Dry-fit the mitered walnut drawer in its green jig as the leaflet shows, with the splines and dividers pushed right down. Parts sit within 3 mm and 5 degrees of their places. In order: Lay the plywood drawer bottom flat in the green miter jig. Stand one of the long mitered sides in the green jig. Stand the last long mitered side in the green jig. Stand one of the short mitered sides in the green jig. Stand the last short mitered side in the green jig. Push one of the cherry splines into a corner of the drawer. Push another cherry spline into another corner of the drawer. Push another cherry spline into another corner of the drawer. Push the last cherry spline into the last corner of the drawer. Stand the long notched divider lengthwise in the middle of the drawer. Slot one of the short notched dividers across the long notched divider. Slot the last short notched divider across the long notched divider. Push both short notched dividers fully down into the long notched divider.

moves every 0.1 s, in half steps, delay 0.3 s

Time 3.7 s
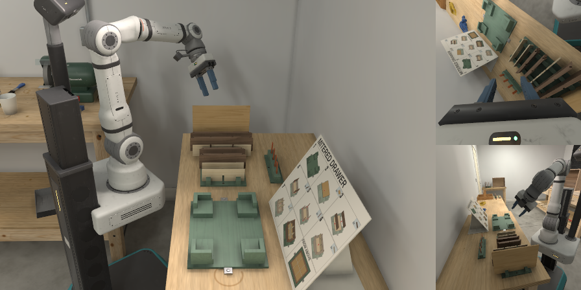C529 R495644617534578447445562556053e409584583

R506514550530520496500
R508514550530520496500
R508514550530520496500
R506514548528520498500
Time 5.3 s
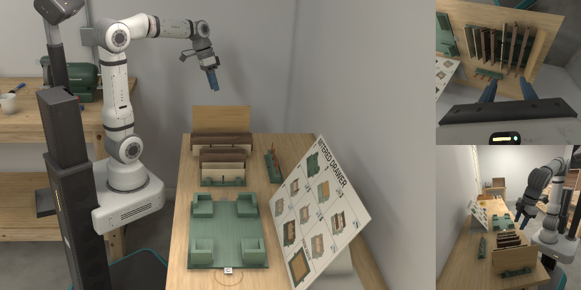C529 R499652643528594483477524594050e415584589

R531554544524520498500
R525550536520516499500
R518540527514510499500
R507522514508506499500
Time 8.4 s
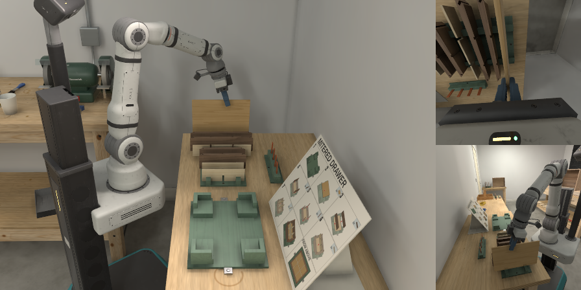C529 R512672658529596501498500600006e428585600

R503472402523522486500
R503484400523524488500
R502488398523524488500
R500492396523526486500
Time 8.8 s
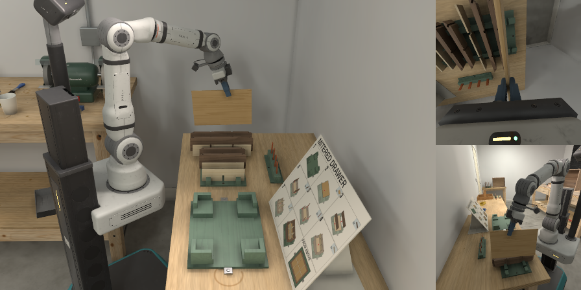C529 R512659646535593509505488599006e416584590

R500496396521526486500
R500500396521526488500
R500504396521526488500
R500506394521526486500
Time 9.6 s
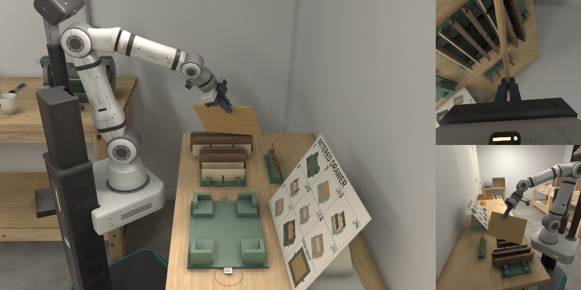C529 R513657602558578522533452581006e388587589

R496520394519526485500
R496522396519526485500
R494524396521526482500
R494526396519526483500
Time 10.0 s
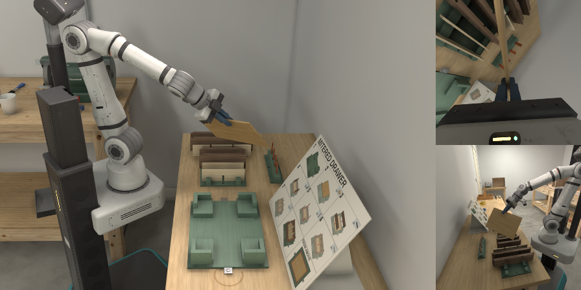C529 R512659580570568521542437565006e389588599

R492530396519526483500
R488532399519524481500
R486534399519524481500
R483538401517526481500
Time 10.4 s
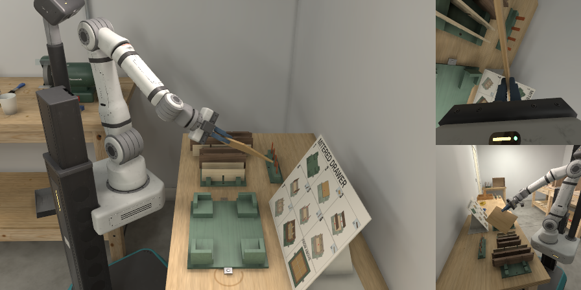C529 R511664557582556515544423547006e401585601

R481540403517526481500
R477542405517528481500
R475546406514528479500
R469550410512528479500
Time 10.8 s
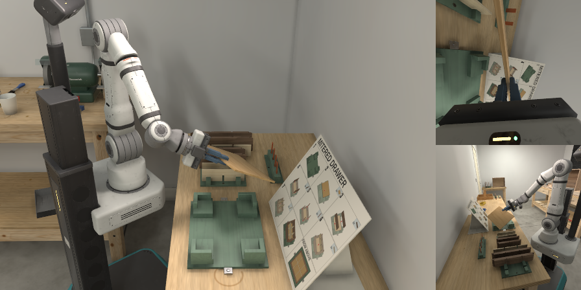C529 R508672536591542505539412528006e415584589

R466554414512528479500
R462554421511526481500
R463554431509524483500
R474550454505518488500
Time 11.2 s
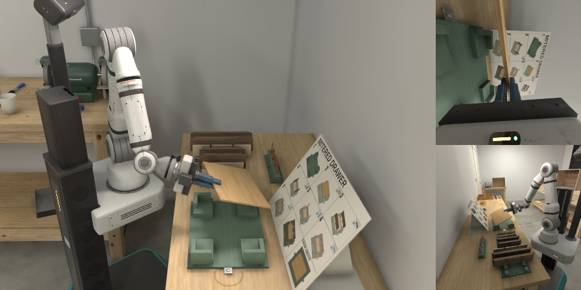C529 R502682515595528490529405511006e425586568

R486542477502512494500
R495526492
R498508498
hold
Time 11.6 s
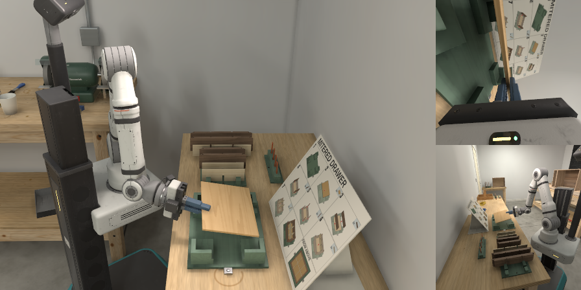C529 R495693501595518475519402501006e429595546

hold
R500500500502500498500
R500504500
R502506500
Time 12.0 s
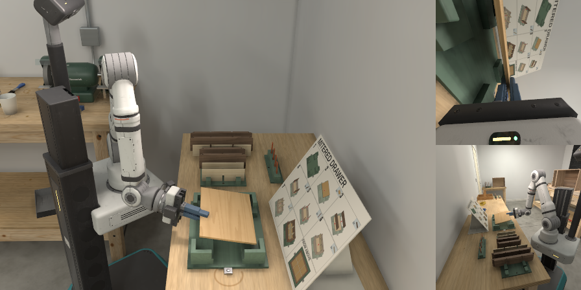C529 R494697500595518473518402501006e430597542

R502508502
R500508502
R500510500
R500508500
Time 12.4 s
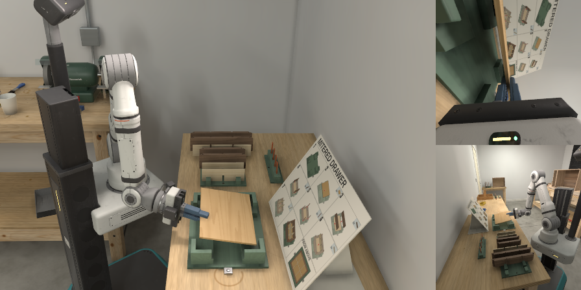C529 R494697500595517473518402500006e431597541

R502508500
R500508500
R500510500
R500510500
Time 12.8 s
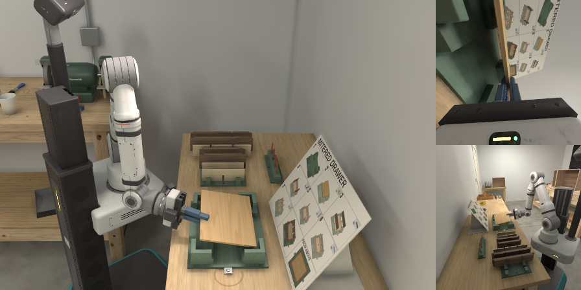C529 R495700500595517473518402500006e431599539

R500510500
R500510500
R500508500
R500508500
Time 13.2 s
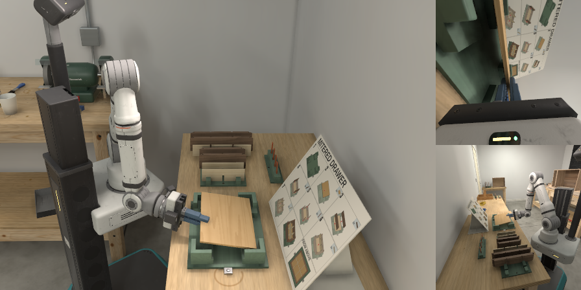C529 R495702500595517473518402500006e432600536

hold
hold
hold
R500500500500500500540
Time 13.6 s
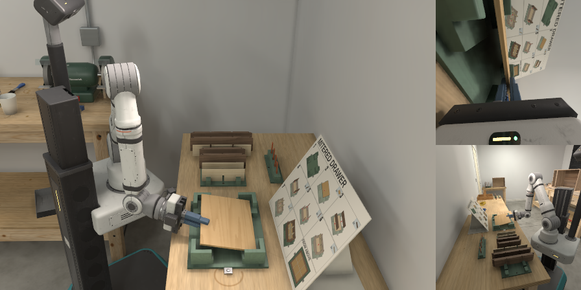C529 R495704500595517473518402500006e433602534

R500500500500500500540
R500500500500500500540
R500500502498500500540
R500500502500500500540
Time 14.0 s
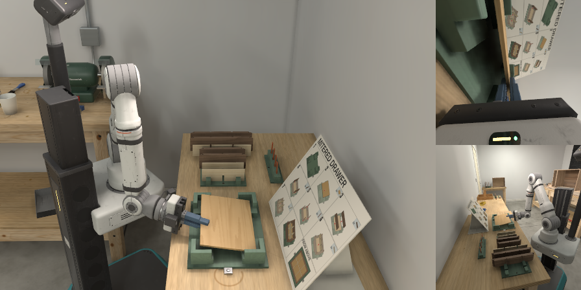C529 R495704500595517473517402499006e433602534

R500498500500500500538
hold
hold
R500500500
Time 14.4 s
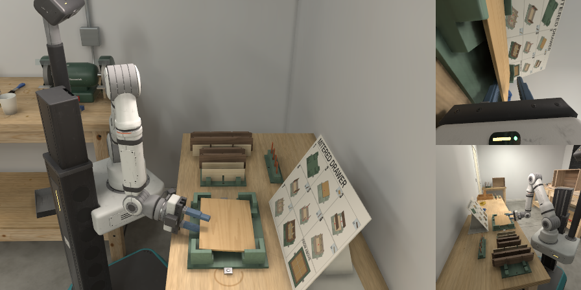C529 R495704500595517473518402499042e433602533

hold
R498500500
R480498499
R464494501500500502500
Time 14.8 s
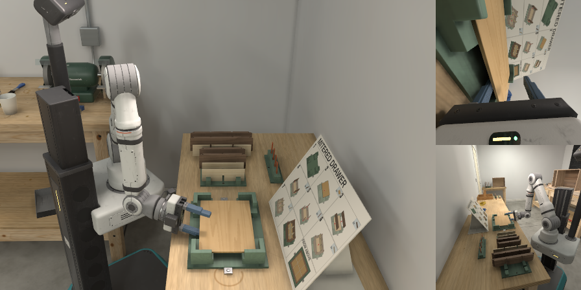C529 R495704500595517473518402500066e433602534

R462484501499498508500
R476474502499494514500
R492462503498490522500
R504456504498488528500
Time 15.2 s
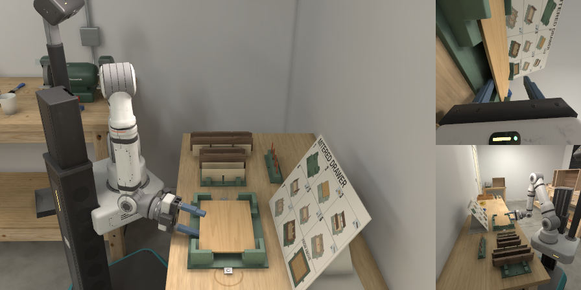C529 R490703500595518473519402500066e430601534

R510452503498488530500
R508454503498488530500
R506462502498490524500
R504472502497494518500
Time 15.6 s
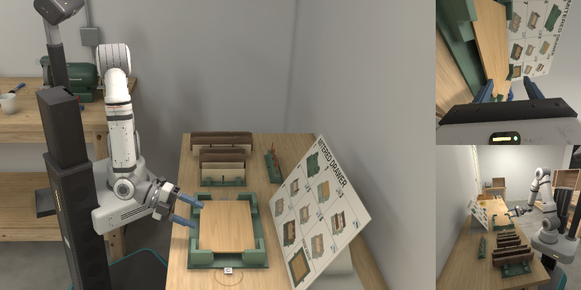C529 R488695501592534480535406503066e425592549

R502486500
hold
R500500500500500500500
hold
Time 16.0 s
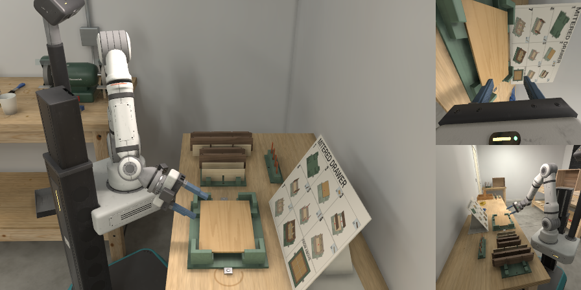C529 R489688501586548484549413507066e422587565

R504498502500498502497
R521496512496496504500
R540494527493494509493
R556492548489490515500
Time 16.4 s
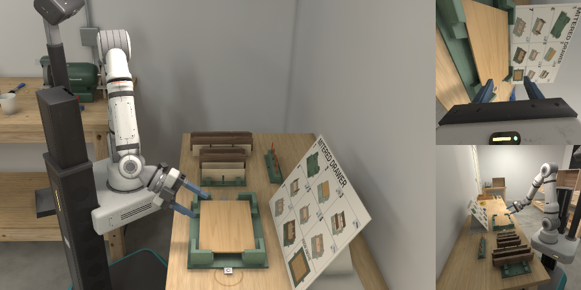C529 R489688501586548484550414507066e422586566

R563492563485486519495
R562492580482482521500
R555494588482480523496
R547496593482478523500
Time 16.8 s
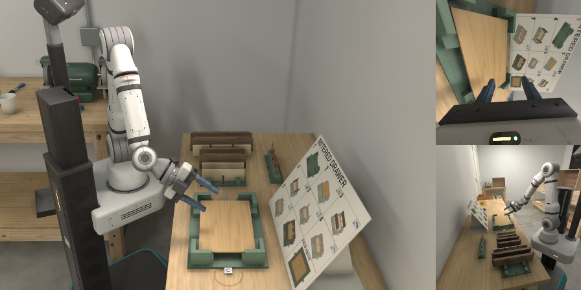C529 R499686508583554486556419516054e423585572

R541498595482476521497
R535500598482476521500
R530502600482476521496
R526502602483474519500
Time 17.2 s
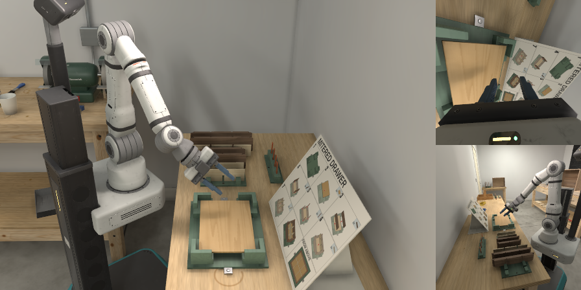C529 R510685527574566489565433535047e420584583

R522502605483472519496
R516502605483472519500
R514504607485472517497
R510504608485470517500
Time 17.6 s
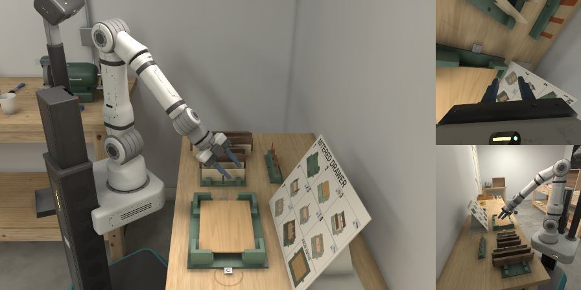C529 R516686548565576493565449556039e415584589

R506504610485470517497
R502506610485470515500
R500508610487470515500
R496508609487470513500
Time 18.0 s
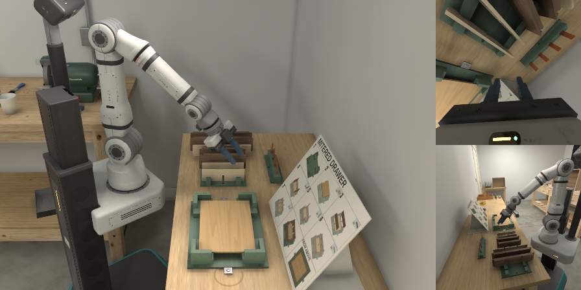C529 R519686571556583496557465575033e412584590

R490508609487470511500
R486510609487470511500
R484512607489470511500
R480512606489472509500
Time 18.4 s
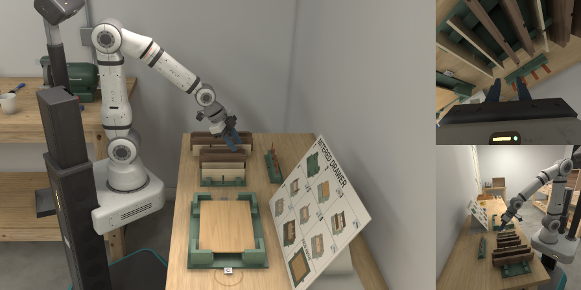C529 R519688595549587498541479588033e413584589

R472512606488472507500
R466514605488472507500
R461516599490474507500
R455518590490476505500
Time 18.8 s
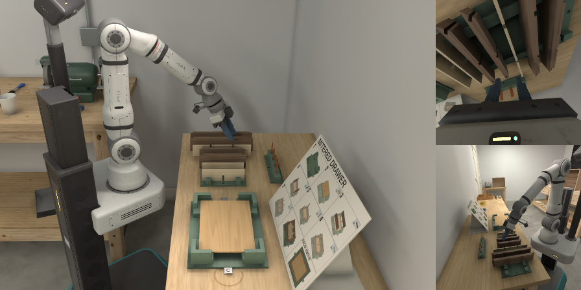C529 R515690618544590499522489597033e417584590

R450518580492480503500
R454516562494484502500
R463512543496490502500
R480508522498494502500
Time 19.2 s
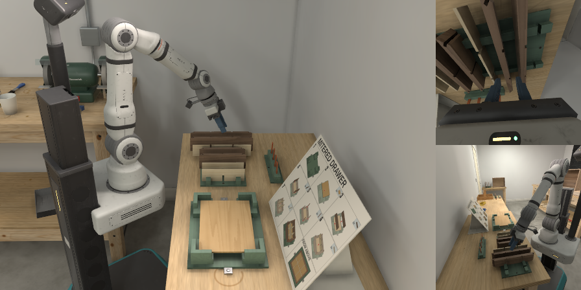C529 R507693639542591500504498600033e421584593

hold
hold
R500500498
R500502500500500500497
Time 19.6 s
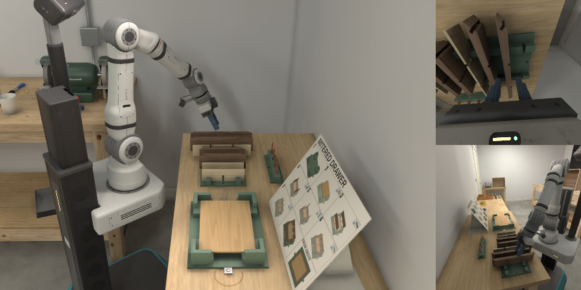C529 R500695647541591501497500600033e422584595

R506514500500500500497
R514530499
R520542501
R522548500
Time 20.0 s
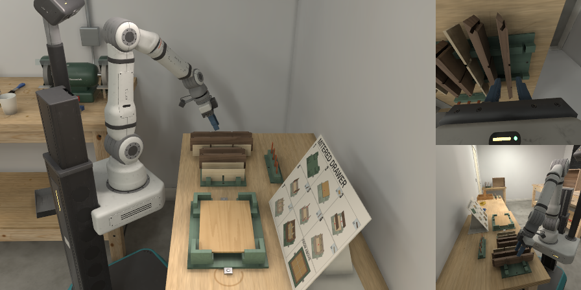C529 R500695647541591501497500600033e422584595

R518544499
R514534499
R508516499500500500497
R504504500
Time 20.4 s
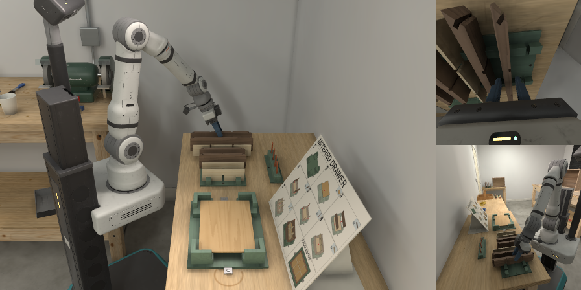C529 R504704647541591501497500600030e429585601

hold
R500500500500500500473
hold
hold
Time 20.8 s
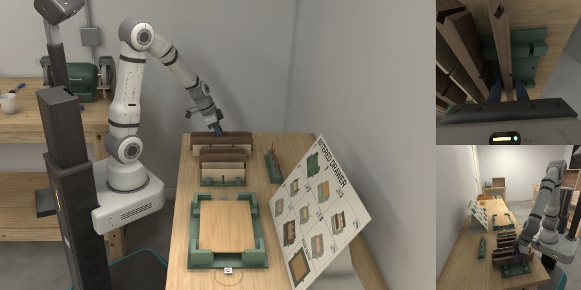C529 R506707646541591501497500600027e433586604

hold
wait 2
R500476502
R500452500
R500426498
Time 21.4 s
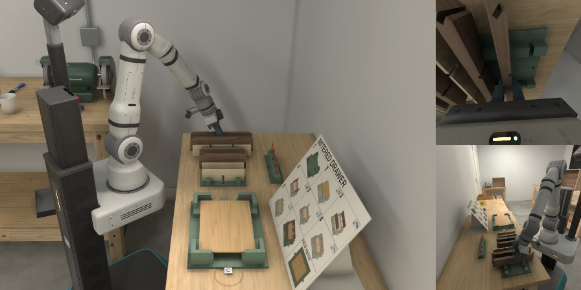C529 R506707646541591501497500600015e433586604

R505414488500498500500
R521422462494494504500
R539442435490490507500
R550458418486486507500
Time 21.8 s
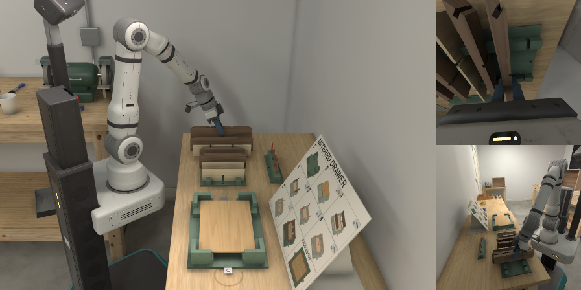C529 R506699646541591501497500600015e427585599

R552464412484482507500
R554468412485480509500
R556470412485478509500
R554470412485476511500
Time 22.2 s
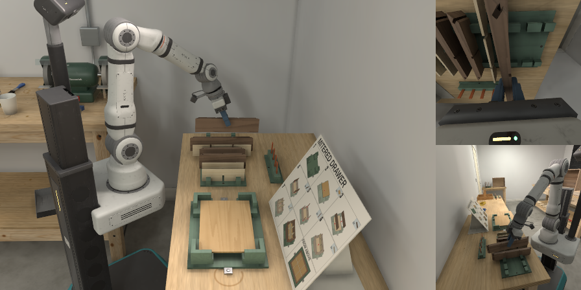C529 R513685635537593499490506599015e422584593

R551472410487474511500
R549476410489470513500
R545480408489468513500
R539482411491468513500
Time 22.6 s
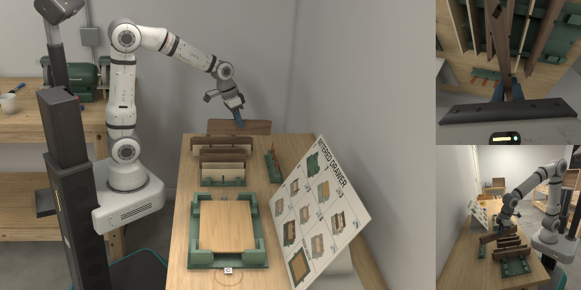C529 R524679616530595495473514595015e425584592

R533486411495466512500
R528492412499464512500
R520496412501464510500
R514500413505466508500
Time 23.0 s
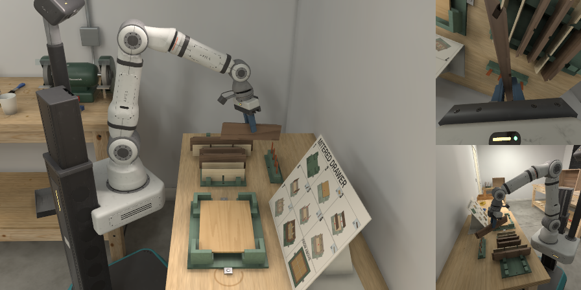C529 R534674597522597495451516586015e433585591

R507502411507466508500
R501506408510466505500
R495510408512466503500
R491514406514466503500
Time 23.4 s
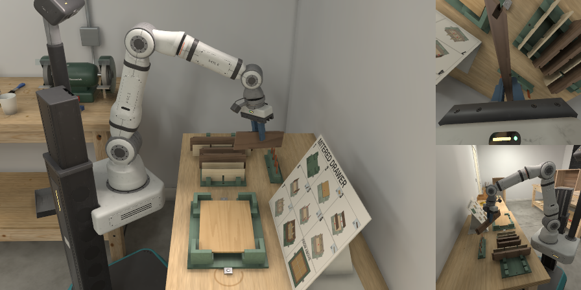C529 R539673578515599501430510570015e441587586

R489516407514466501500
R487520405516468499500
R483520405518468499500
R481522405518468497500
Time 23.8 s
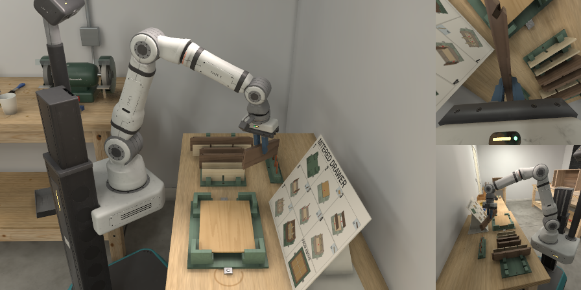C529 R538675559510598514414502551015e447590578

R479524405518470497500
R477524405518470497500
R477526405518468497500
R477530409516470495500
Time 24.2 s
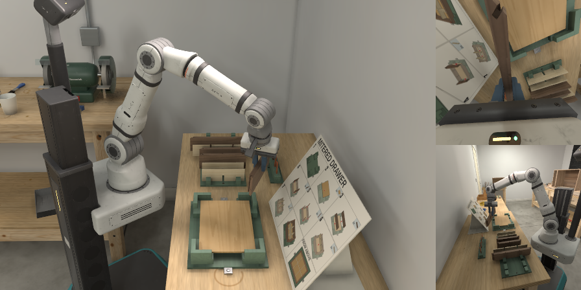C529 R535680538506595529404497529015e454594566

R480530419516474495500
R486534445510482497500
R494538470504490498500
R497526492
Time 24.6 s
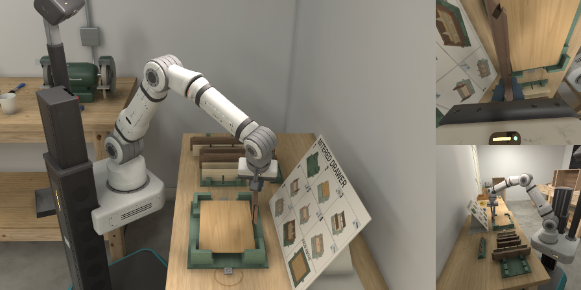C529 R530686518501590543400498507015e461603550

hold
R498500500500500500500
R500498500
hold
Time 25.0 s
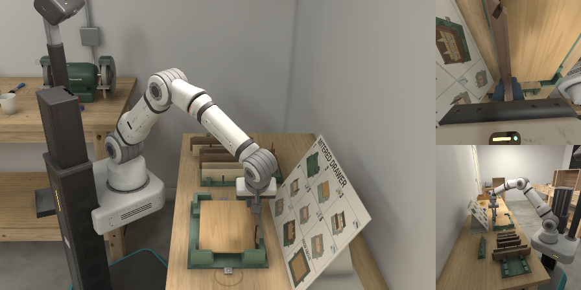C529 R528693510499588547400500498015e464610543

R500504500
R500508500
R500510500
R500510498
R500512498
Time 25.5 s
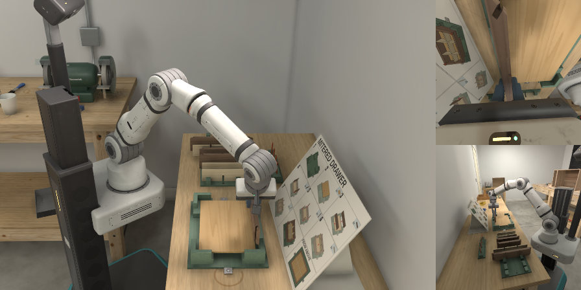C529 R528693510499588547400500498015e464610543

R500512498
R502510498
R502506496
R502506494
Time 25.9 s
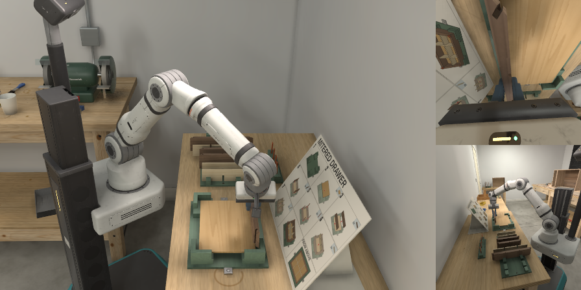C529 R528696510499588547400500498015e465610542

R500508496496500500500
R500508500
R504506502496500500500
R506504502
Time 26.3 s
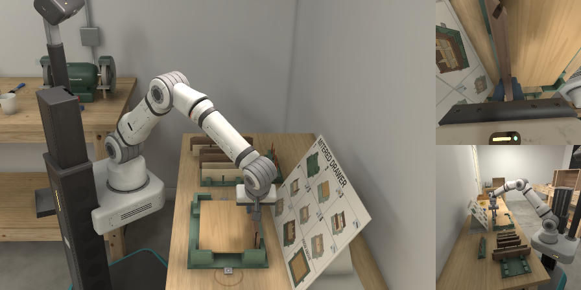C529 R528698509499588547400500498015e466611541

R504506502
R500508502498500500500
R500510502
R500508502
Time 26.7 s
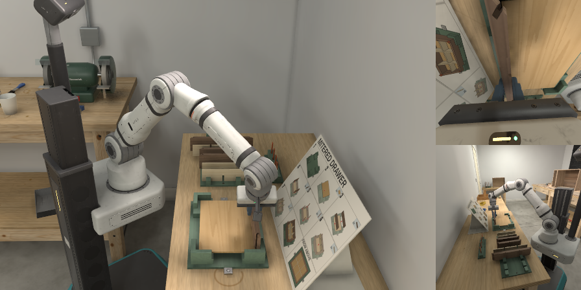C529 R529699509499589545400500498015e466611542

R500508502498500500500
R500508502
R500506502496500500500
R500506502
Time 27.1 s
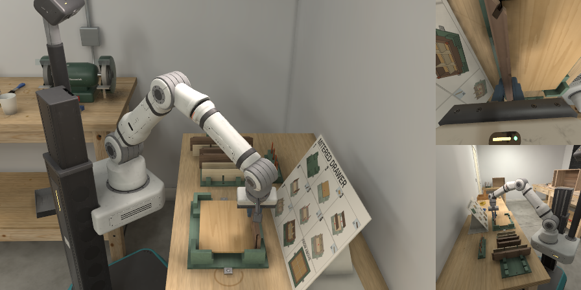C529 R529701509499590544400499498015e466612542

hold
hold
R500500500
hold
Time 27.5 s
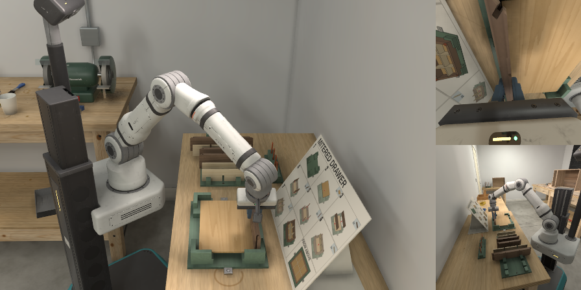C529 R529703510498591542400499498015e466611542

hold
hold
hold
hold
hold
hold
R500500500500500500512
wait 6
